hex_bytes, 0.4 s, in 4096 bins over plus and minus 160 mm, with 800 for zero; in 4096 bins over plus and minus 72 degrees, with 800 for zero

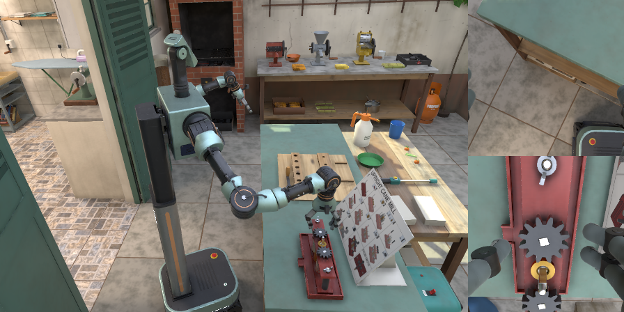R 316 928 932, 1 100 1, 100 -1 2, 64, tips 0 -41 145, 12 41 147, -12 40 146. L 48 847 1942, 41 90 15, 34 0 -94, 126, tips 0 75 145, 12 -74 147, -12 -74 147. Base. Camera 1100, -2 53 85, 100 4 0

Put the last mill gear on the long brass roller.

AA08807128117F48167B28008008008008008008008008008057FA809800800800000800800800800800800800800800800800800
